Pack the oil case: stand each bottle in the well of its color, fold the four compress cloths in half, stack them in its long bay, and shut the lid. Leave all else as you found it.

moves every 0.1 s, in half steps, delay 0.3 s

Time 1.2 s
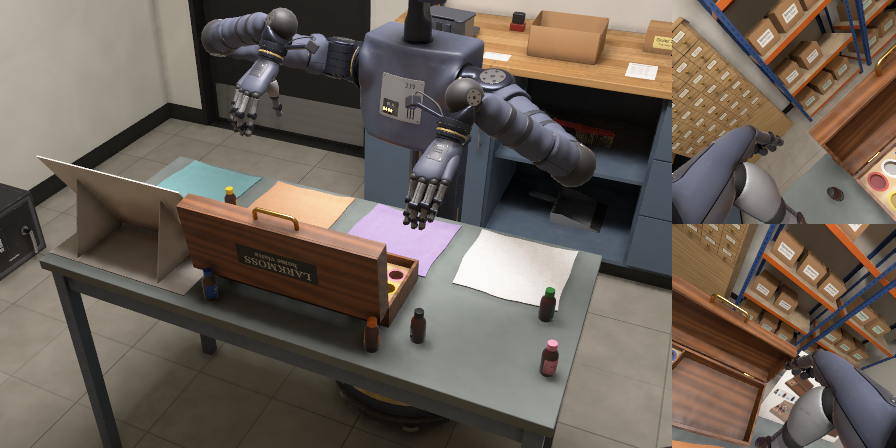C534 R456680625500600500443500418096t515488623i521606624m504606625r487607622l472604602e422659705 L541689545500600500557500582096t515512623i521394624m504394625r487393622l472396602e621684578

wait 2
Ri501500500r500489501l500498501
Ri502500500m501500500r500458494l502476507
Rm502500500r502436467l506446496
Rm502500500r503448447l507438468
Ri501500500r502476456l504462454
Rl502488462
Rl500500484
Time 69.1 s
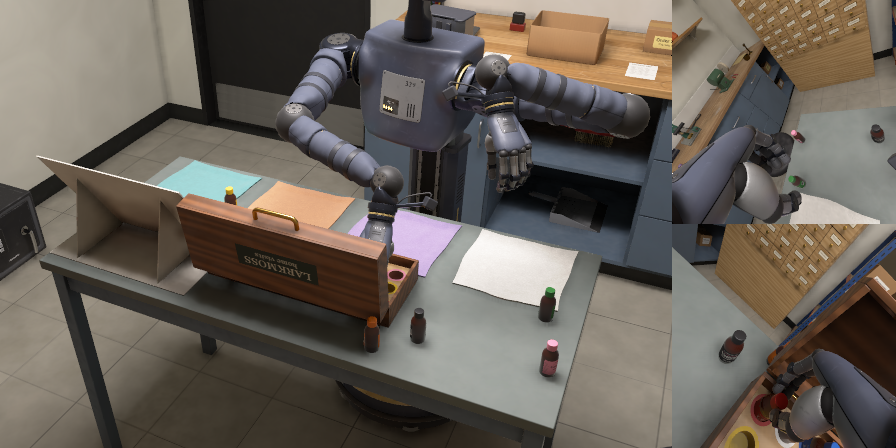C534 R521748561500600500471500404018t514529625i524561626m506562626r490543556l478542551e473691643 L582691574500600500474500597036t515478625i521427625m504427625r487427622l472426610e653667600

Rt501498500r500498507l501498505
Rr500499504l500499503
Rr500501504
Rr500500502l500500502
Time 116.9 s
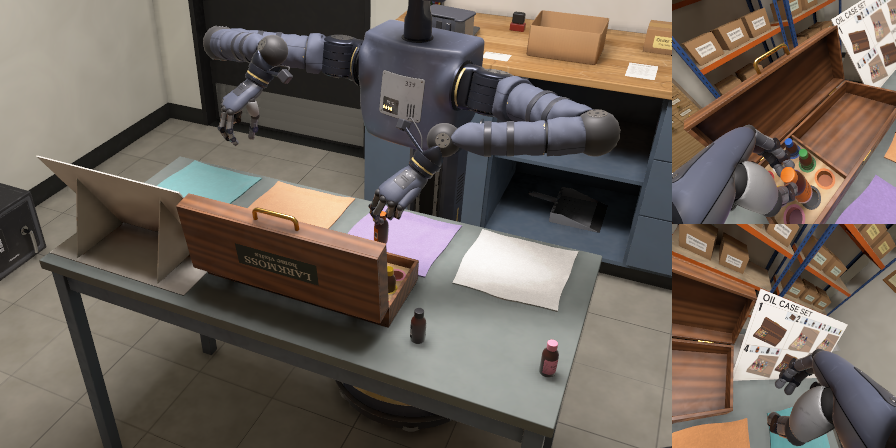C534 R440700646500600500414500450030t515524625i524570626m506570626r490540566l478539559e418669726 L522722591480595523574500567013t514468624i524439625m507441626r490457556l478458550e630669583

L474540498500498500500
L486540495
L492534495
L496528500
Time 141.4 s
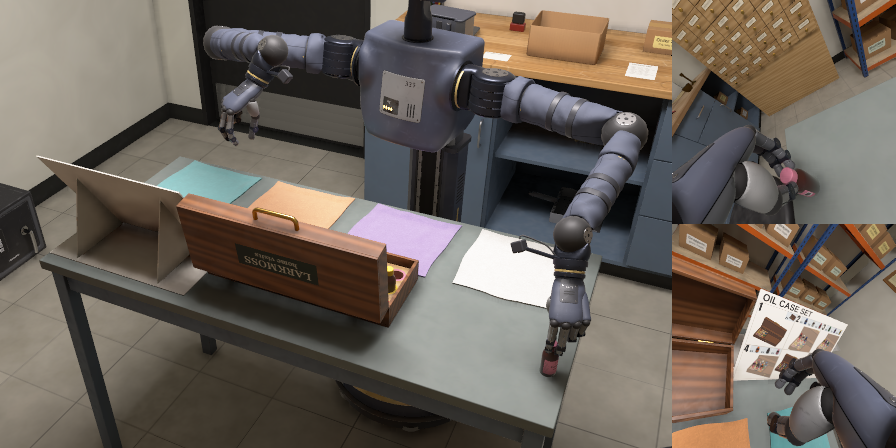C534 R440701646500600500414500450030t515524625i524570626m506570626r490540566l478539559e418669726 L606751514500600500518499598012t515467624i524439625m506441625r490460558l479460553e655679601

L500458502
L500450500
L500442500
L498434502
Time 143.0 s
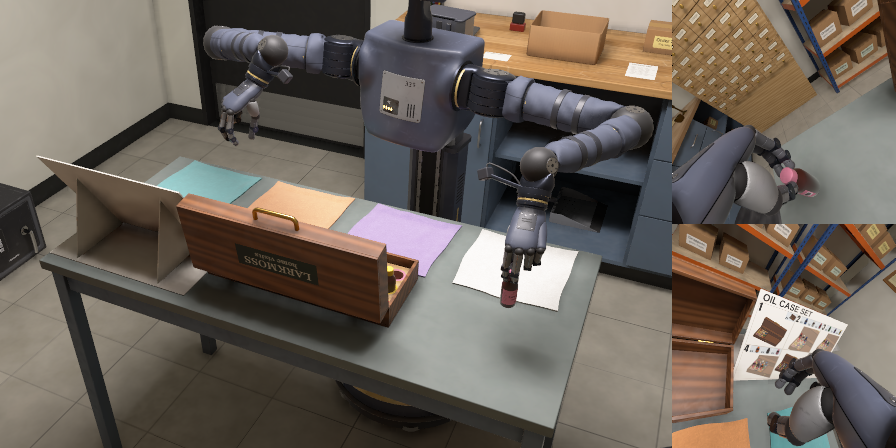C534 R440701646500600500414500450030t515524625i524570626m506570626r490540566l478539559e418669726 L585723539501600500535500594012t515467624i524439625m506441625r490458556l478458551e660678608

L433504563500514500500
L433506563500514500500
Re502500500 L431508561502514502500e467488462
L432508559502512502500t501483494r500499500e459484459
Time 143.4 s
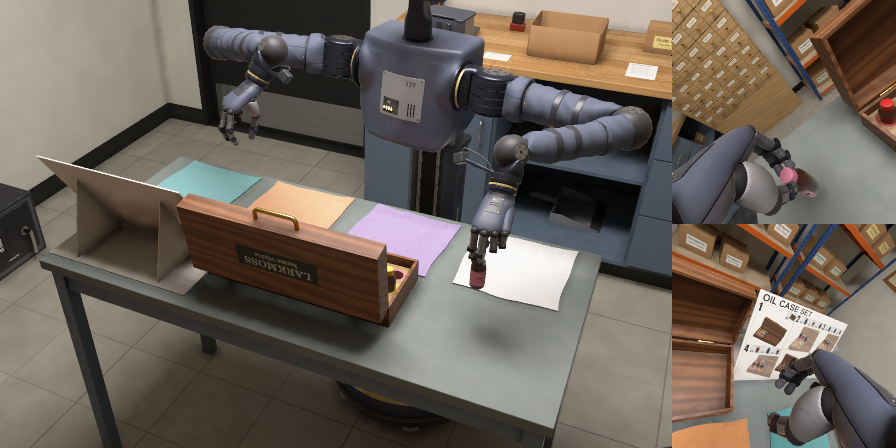C534 R440701646500600500414500450030t515524625i524570626m506570626r490540566l478539559e418669726 L571723554500600500545500589012t515467624i524439625m506441625r490458556l478458551e658678605

L434508555500510500500e453482455
L434514553500510500500
L436512548500510500500
L443512544502508500500
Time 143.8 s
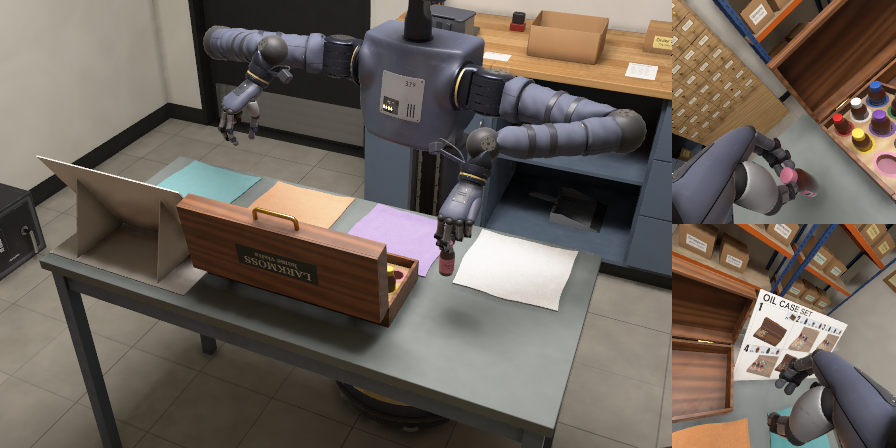C534 R440701646500600500414500450030t515524625i524570626m506570626r490540566l478539559e418669726 L556725567499600500554501584012t515467624i524439625m506441625r490458556l478458551e651675597

L449510538502508500500
L453510535500508500500
L460512531500506502500
L466518528500504502500
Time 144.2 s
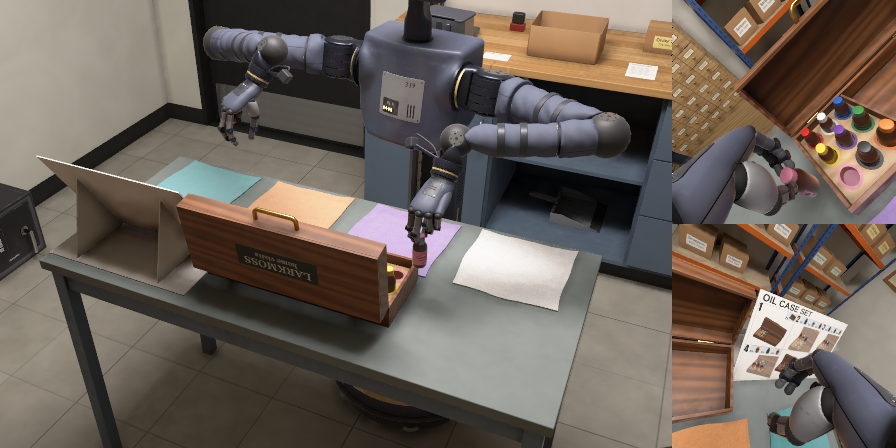C534 R440701646500600500414500450030t515524625i524570626m506570626r490540566l478539559e418669726 L543728578500600500559500580012t515467624i524439625m506441625r490457556l478458551e639673587

L477522518500504500500
L487528511
L496526504
L498522502
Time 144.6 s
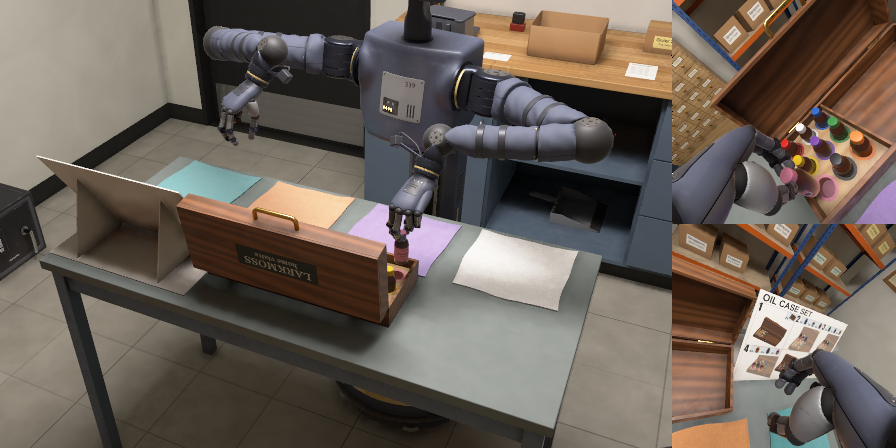C534 R440701646500600500414500450030t515524625i524570626m506570626r490540566l478539559e418669726 L534731584499600500563500578012t515467624i524439625m506441625r490457556l478458551e628673581

L500514500
L500510500
hold
hold
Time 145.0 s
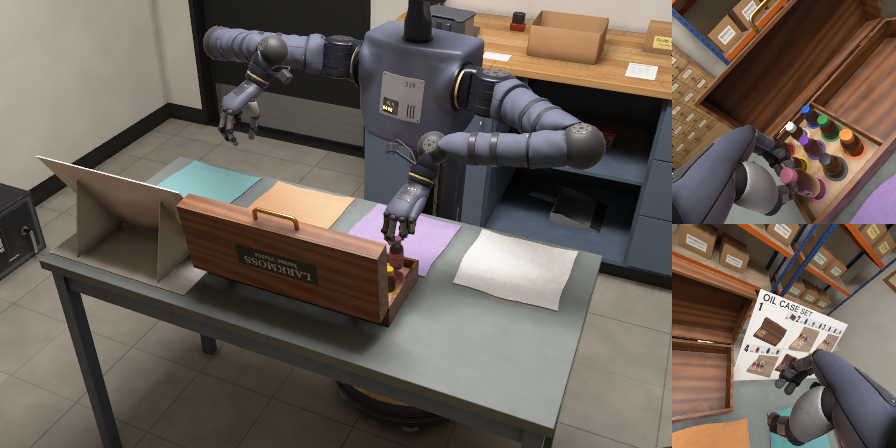C534 R440701646500600500414500450030t515524625i524570626m506570626r490540566l478539559e418669726 L532736586500600500564500577012t515467624i524439625m506441625r490457556l478458551e625675580

hold
L500502500
L502504500
L502510500
L502514502e496502500
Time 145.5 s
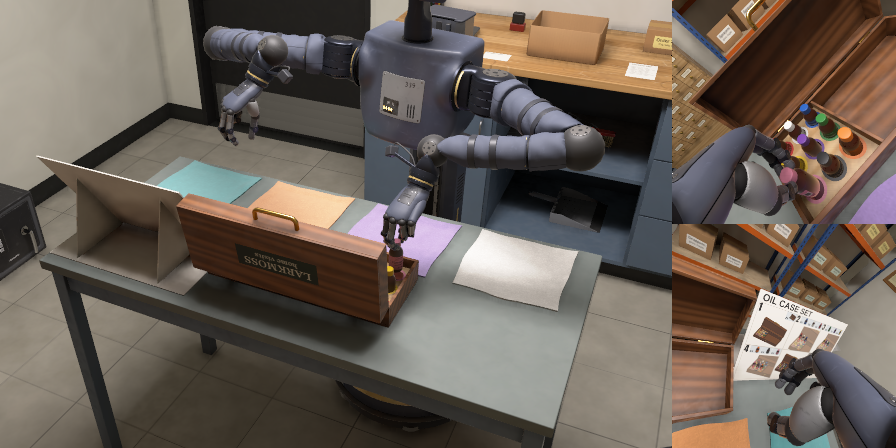C534 R440701646500600500414500450030t515524625i524570626m506570626r490540566l478539559e418669726 L532738586500600500564500577012t515467624i524439625m506441625r490457556l478458551e625676579

L502518502e498498498
L500518500e498502498
L500518500e498512498
L500520500e498512500
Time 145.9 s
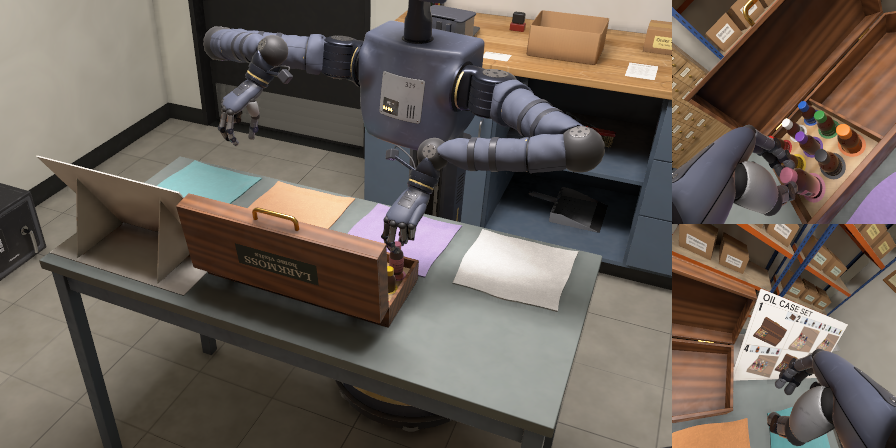C534 R440701646500600500414500450030t515524625i524570626m506570626r490540566l478539559e418670726 L532740586500600500564500577012t515467624i524439625m506441625r490457556l478458551e624676579

L500518500
L500516500
L500514500
L500512500
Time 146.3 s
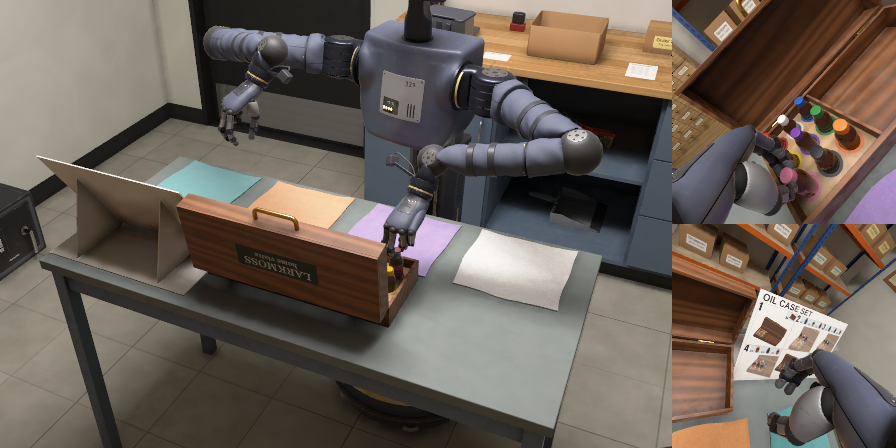C534 R440701646500600500414500450030t515524625i524570626m506570626r490540566l478539559e418669726 L532744586500600500564500577012t515467624i524439625m506441625r490457556l478458551e624678579

L502508500
L500504500
hold
hold
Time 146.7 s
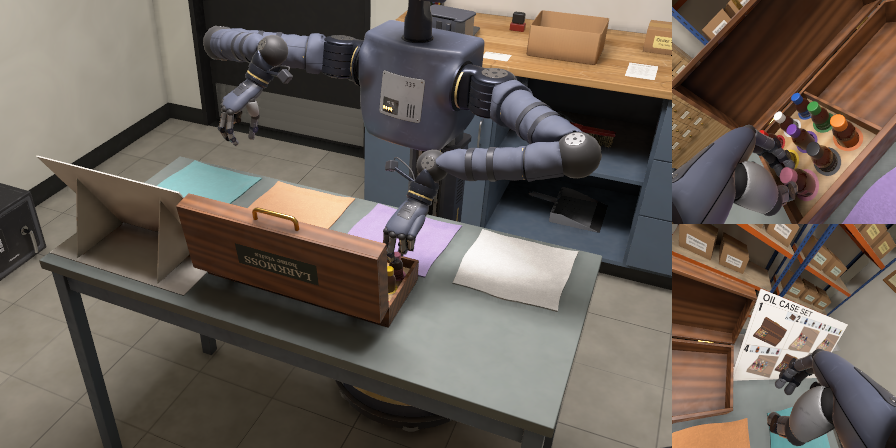C534 R440701646500600500414500450030t515524625i524570626m506570626r490540566l478539559e418669726 L532747586500600500564500577012t515467624i524439625m506441625r490457556l478458551e623679579

hold
Lt500492498i499504499m500505498
Lt499500500i500501500m500501500
Lt500501500i500498500m500498500
Lt500502500i500497500m500497500
Lt500503500i500496500m500496500
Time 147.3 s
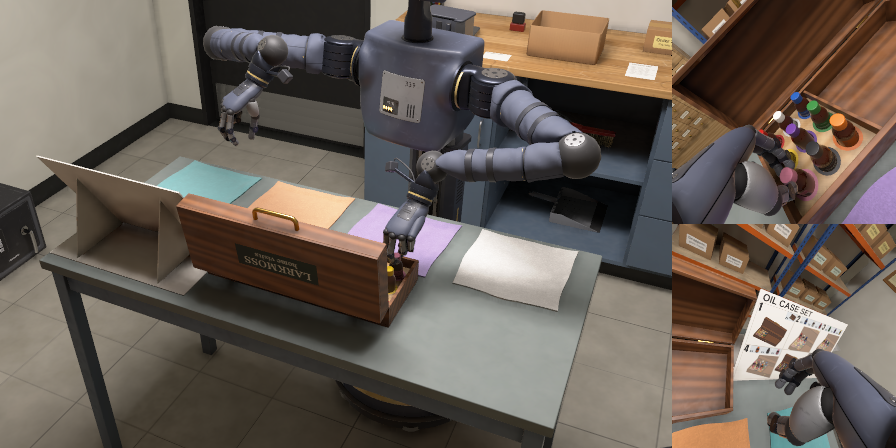C534 R440701646500600500414500450030t515524625i524570626m506570626r490540566l478539559e418669726 L532748586500600500564500577012t515467624i524439625m506440625r490457556l478458551e623680579

Lt500507500i500493500m500492500r500501502l500501501
Lr500500504l501503503
Lr500501504l501502505
Lr500503504
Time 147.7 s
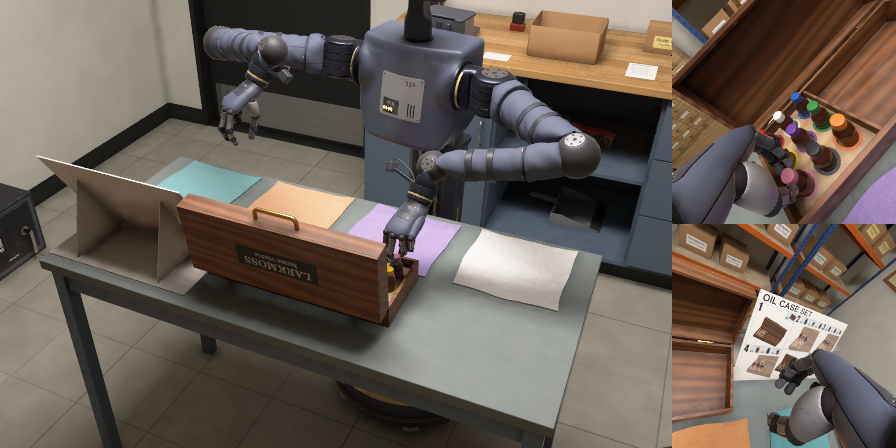C534 R440701646500600500414500450030t515524625i524570626m506570626r490540566l478539559e418669726 L532748586500600500564500577018t515470624i524436625m506437626r490457556l478458551e623680579

Lr500502504l500500502
Lr500502504l500499503
Lr500500502
Lr500500502l500500503
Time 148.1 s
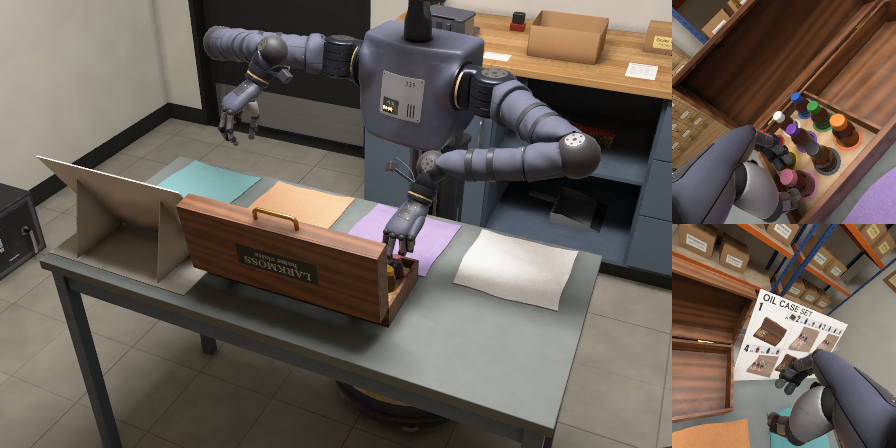C534 R440701646500600500414500450030t515524625i524570626m506570626r490540566l478539559e418669726 L532748586500600500564500577030t515476624i524430625m506430626r490459561l479461555e623680579

Lr500500502
Lr500500502
Rt500492500i499508500m500508500 L502498500
Rt500487500i499513500m500513500 L502492500
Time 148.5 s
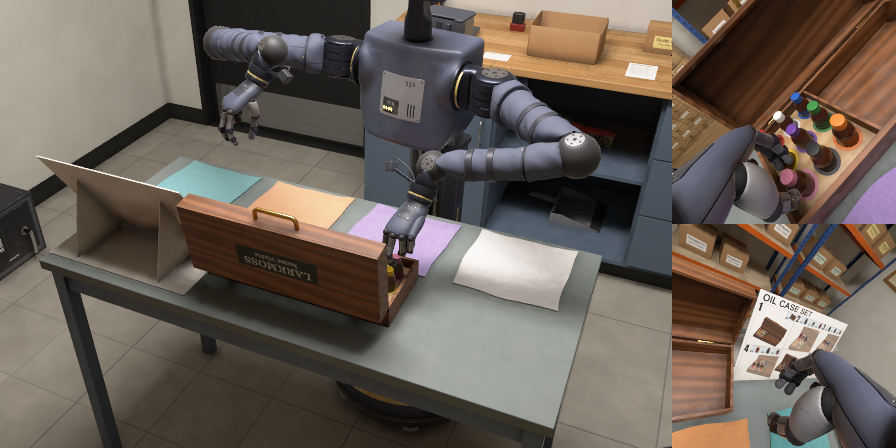C534 R440701646500600500414500450030t515524625i524570626m506570626r490540566l478539559e418669726 L532748586500600500564500577031t515476624i524430625m506430626r490460565l478461559e623680579

Ri500511500 L500482500
L500472500
L500460500
L500448500
L504438502500504500500t500508500i499492500m500492500
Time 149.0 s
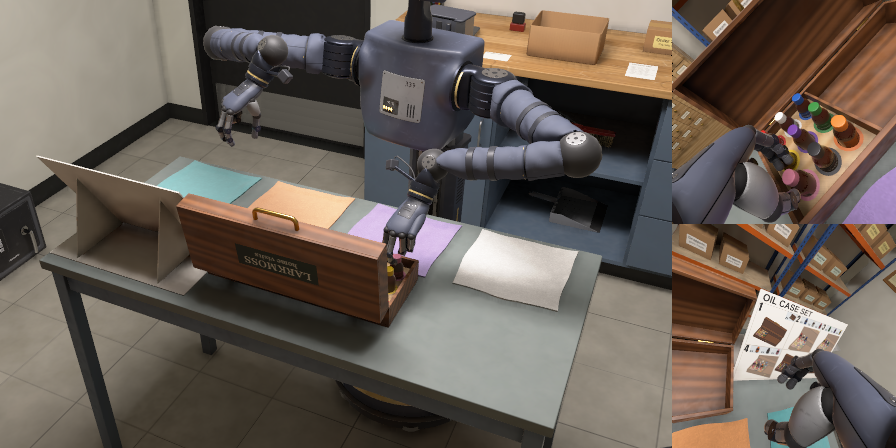C534 R440701646500600500414500450052t515514625i523580626m506581626r490540566l478539559e418669726 L532746586500600500564500577031t515476624i524430625m506430626r490460566l478461559e624679579

L506432500502508502500t500513500i499487500m500487500e525466514
L510428501504510504500
L514430501506512504500i500494500
L514436499506514504500
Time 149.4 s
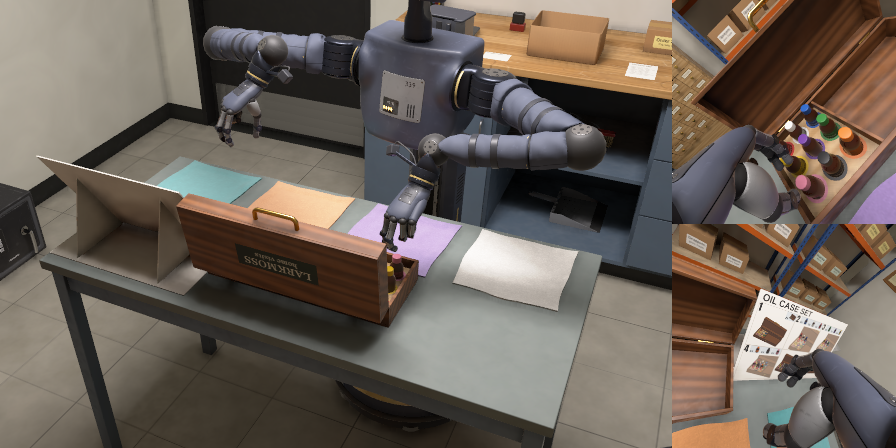C534 R440701646500600500414500450056t515512625i524582626m506583626r490540566l478539559e418669726 L533735586500600500565500576033t515477625i524429626m506429626r490460566l478461559e626675580

L512444499504514504500
L510454499504510504500
L508464499504508502500
L506474500504506502500
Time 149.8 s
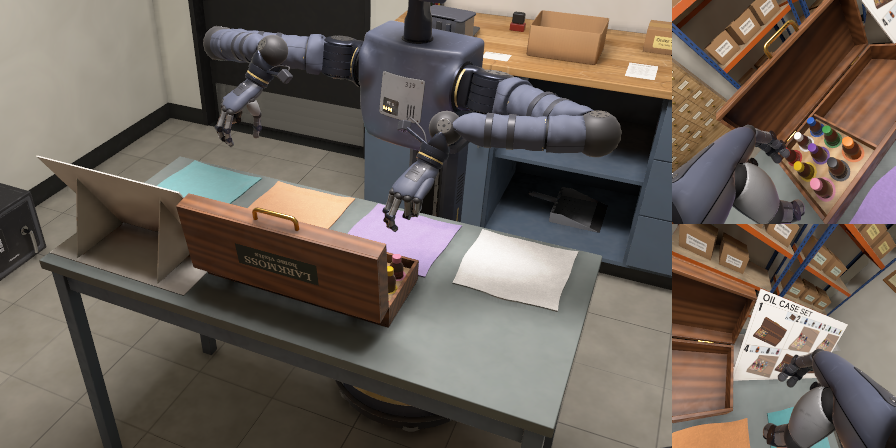C534 R440701647500600500414500450056t515512625i524582626m506583626r490540566l478539559e418669726 L535720586497600503571500570056t514489624i523418626m506418626r490460566l478461559e634670585

L504482500502504502500
L502490500
hold
hold
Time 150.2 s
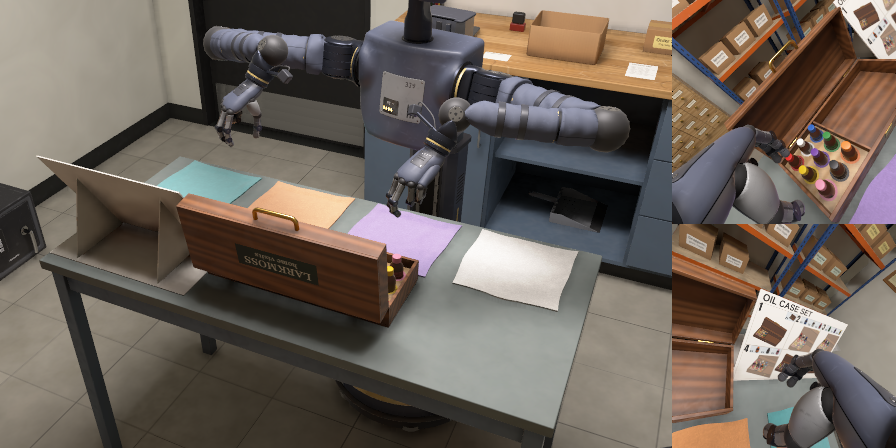C534 R440701646500600500414500450056t515512625i524582626m506583626r490540566l478539559e418669726 L537712586494600506576500565056t514489624i524418626m506417626r490460566l478461559e639669588

hold
B500500502
B499500509
B498500519
B496500529
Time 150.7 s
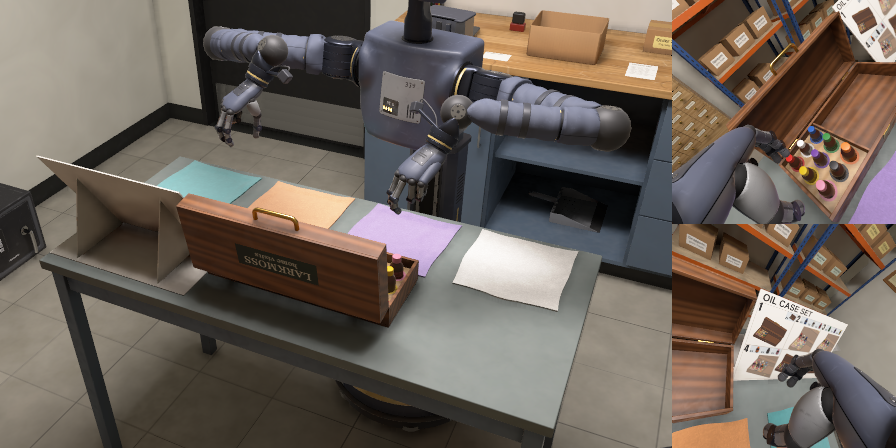C534 R440701646500600500414500450056t515512625i524582626m506583626r490540566l478539559e418669726 L537711586494600506576500565056t514489624i524418626m506417626r490460566l478461559e639669588

L504500498 B495500538
R502498498 B494500547
R502500498 B494500555
L502500500 B493500562
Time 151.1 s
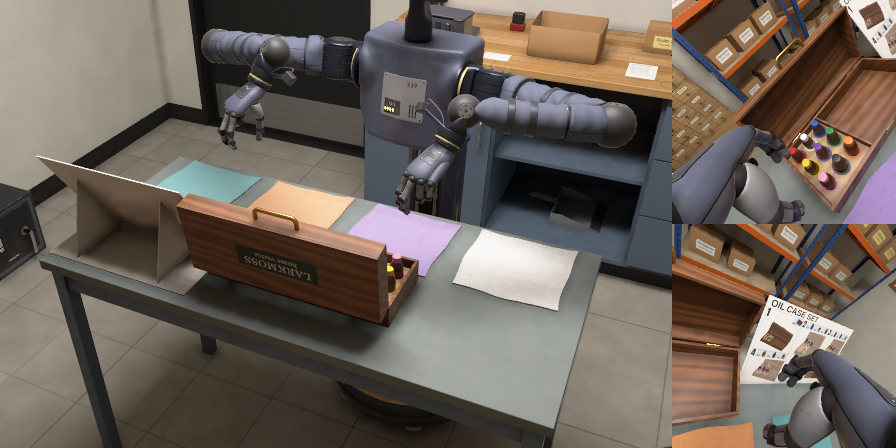C534 R443701641500600500416500445056t515512625i524582626m506583626r490540566l478539559e418669720 L543711586494600506573500568056t514489624i524418626m506417626r490460566l478461559e645669593

B492499568
R502498500 B491499573
B490499577
B490499579
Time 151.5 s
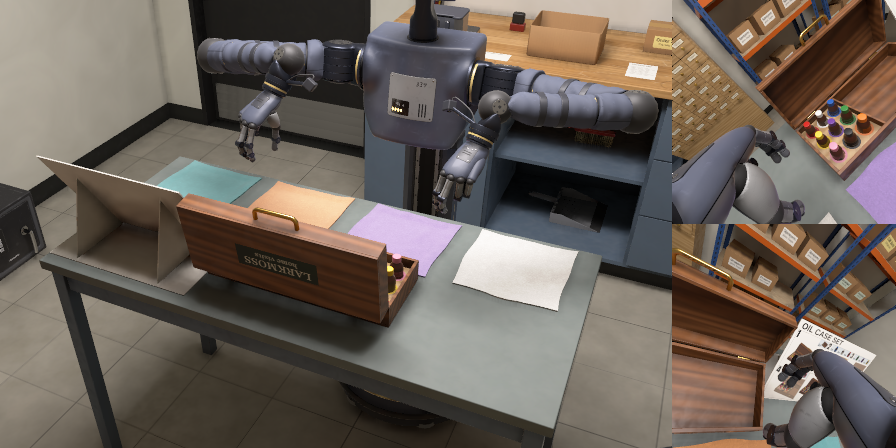C534 R456701626500600500426500433056t515512625i524582626m506583626r490540566l478539559e418669699 L564711587493600505561500579056t514489624i524418626m506417626r490460566l478461559e663669611

B490499580
R500500500 B490499580
B490499580
B491499578
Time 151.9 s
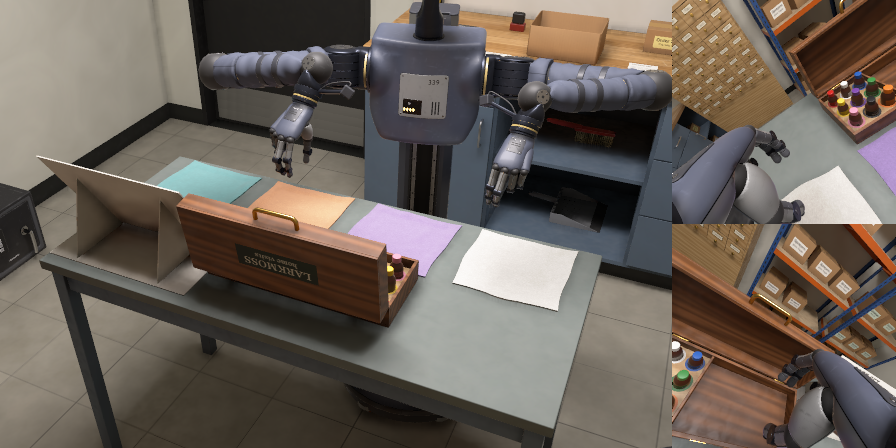C534 R478701609500600500443500418056t515512625i524582626m506583626r490540566l478539559e425669671 L592711596492600503541500591056t514489624i524418626m506417626r490460566l478461559e683669642

B491499574
B491499569
B492499563
R498500502 B493500556
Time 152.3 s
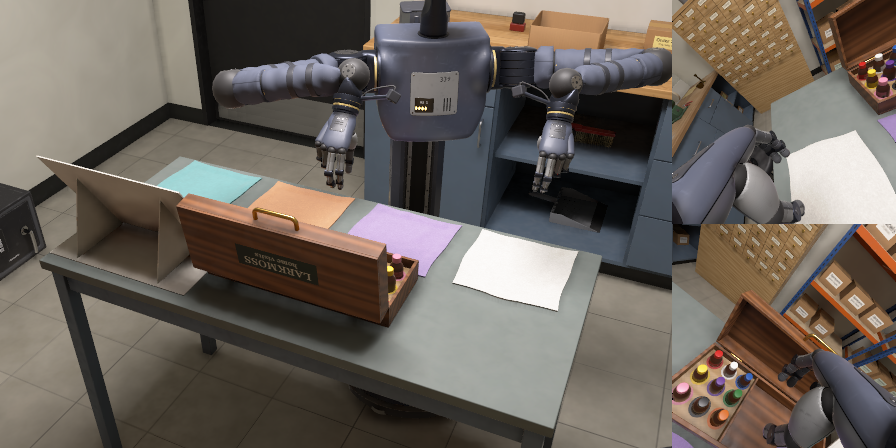C534 R505701596500600500465500406056t515512625i524582626m506583626r490540566l478539559e438669644 L618711611491600501518501598056t514489624i524418626m506417626r490460566l478461559e696669678

B494500549
B495500541
R498500500 B497500532
B498500523
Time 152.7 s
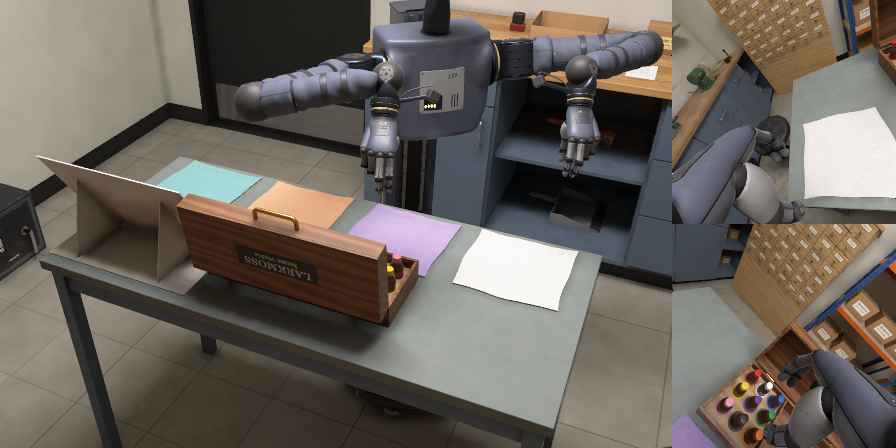C534 R528701592500600500483500401056t515512625i524582626m506583626r490540566l478539559e453669626 L636711628491600499499501600056t514489624i524418626m506417626r490460566l478461559e700669708

L498500498 B499500513
R496500500 L496500498 B496500502
R496500500 B485500489
B470500477
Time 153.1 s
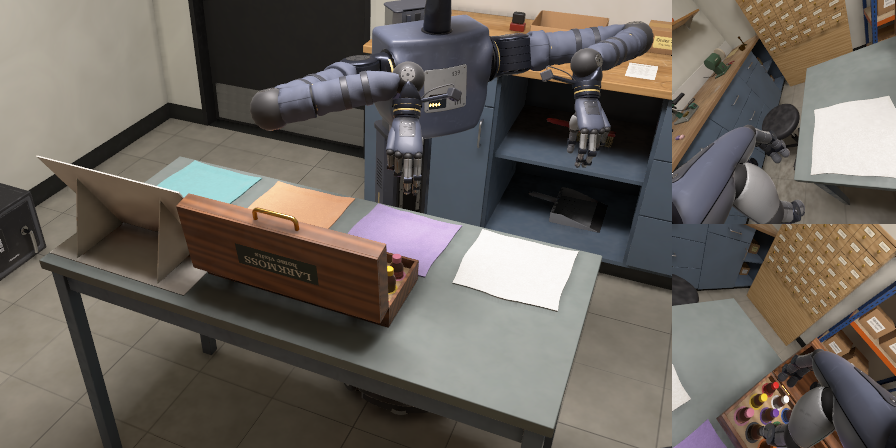C534 R540701591500600500493500400056t515512625i524582626m506583626r490540566l478539559e462669617 L644711638491600498489501599056t514489624i524418626m506417626r490460566l478461559e700669724

R493496510 L495494508 B457501467
B449502461
L496496506500502500500 B448502461
B454501468
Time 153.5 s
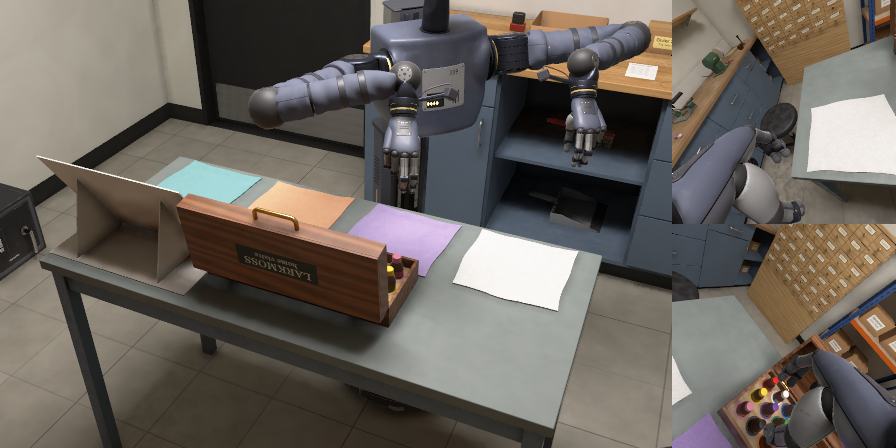C534 R535701596499600501491501400056t515512625i524582626m506583626r490540566l478539559e458669625 L641712640491600499491500600056t514489624i524418626m506417626r490460566l478461559e697669727

L504504494500500500500 B466501477
L506504494 B482500487
R505502492
R503504490
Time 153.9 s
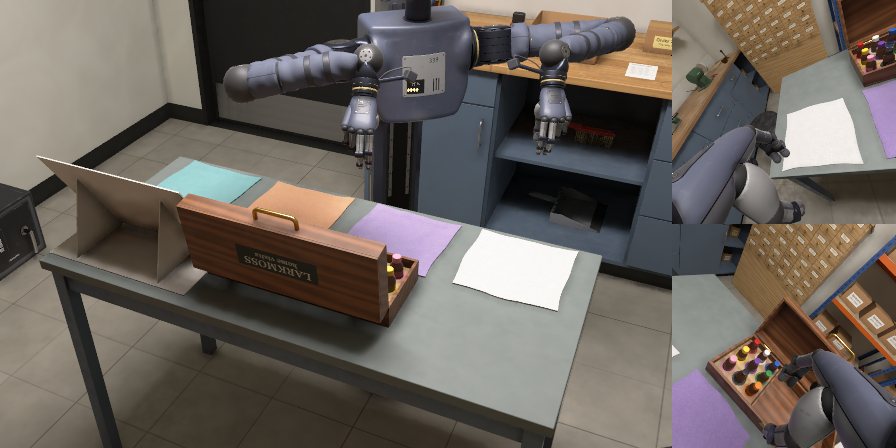C534 R514700621500600500481500402056t515512625i524582626m506583626r490540566l478539559e441670657 L624710654491600500503500600056t514489624i524418626m506417626r490460566l478461559e691669731

hold
hold
hold
hold
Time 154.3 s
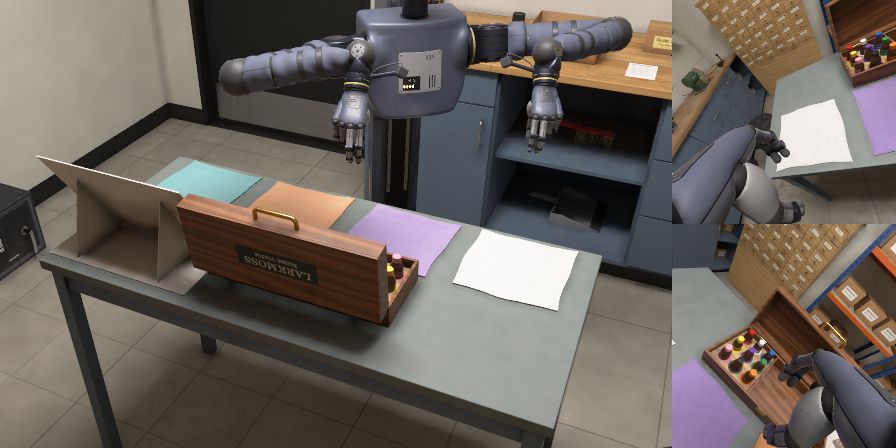C534 R510701626500600500478500402056t515512625i524582626m506583626r490540566l478539559e438670664 L621711656491600500505500600056t514489624i524418626m506417626r490460566l478461559e689669733

hold
R506504496 L500504494
R510506499 L503506490500502500500
R518512499500502498500 L503508484
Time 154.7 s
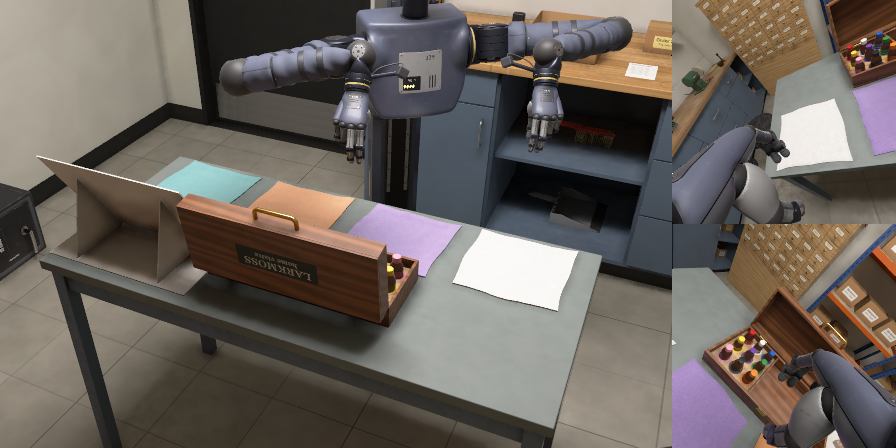C534 R511701626500600500478500402056t515512625i524582626m506583626r490540566l478539559e438670664 L621711656491600500505501600056t514489624i524418626m506417626r490460566l478461559e689669733

R526518496498502498500 L504512478500504502500
R537524493498504498500 L506518468500506502500
R545528491498504498500 L509524461500506502500
R555534490498504498500 L509528453500508502500
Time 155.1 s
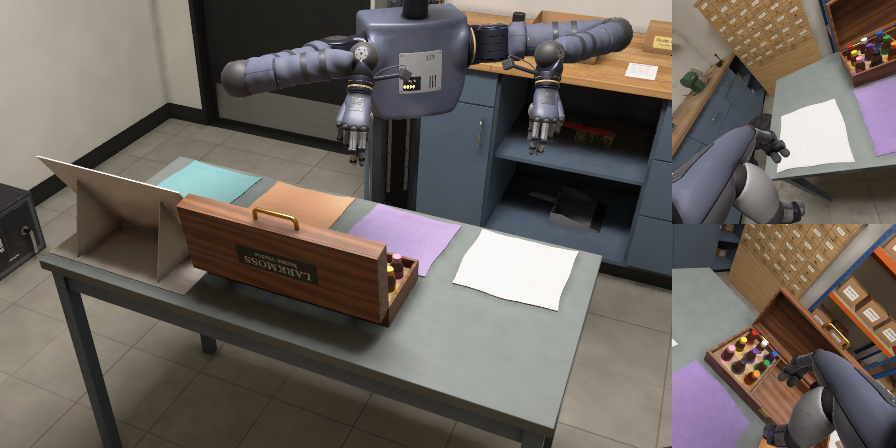C534 R513702625500600500478501402056t515512625i524582626m506583626r490540566l478539559e440670662 L622712654491600500506500600056t514489624i524418626m506417626r490460566l478461559e689669732

R561540488498506496500 L510530447500510502500
R567544489498506496500 L510534439500510502500
R571546487496506496500 L511538435498510502500
R575548487496506494500 L511540431498512504500e487506457
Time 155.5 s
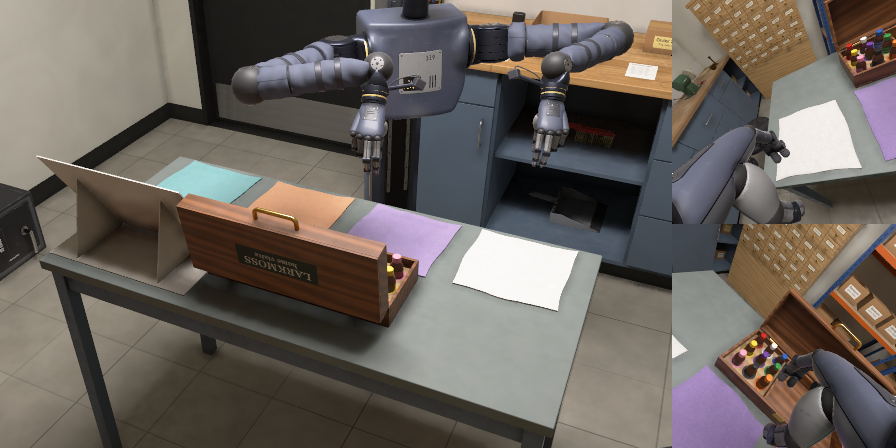C534 R522708624502600499475499403056t515512625i524582626m506583626r490540566l478539559e448671655 L623716646490599501511500599056t514489624i524418626m506417626r490460566l478461559e688670727

R575548487496506494500 L513540431498512504500
R573548489496506496500e570510469 L513540431498512502500
R573546489496506496500 L511540431500512502500
R573546487496506494500e574506477 L511540431498512502500
